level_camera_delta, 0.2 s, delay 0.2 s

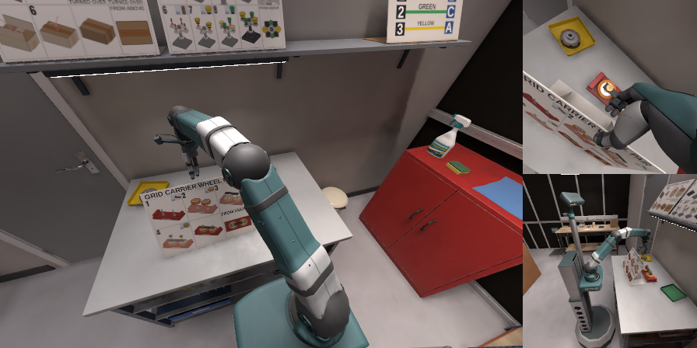R -279 498 513, 11 83 -55, -22 56 80, 45, tips 15 16 124, 21 77 125, 4 77 126. Base. Camera 792, 0 69 72, 100 0 0

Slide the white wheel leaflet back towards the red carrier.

R537445471512482508501t500500500i499500500m500500500 B500500500
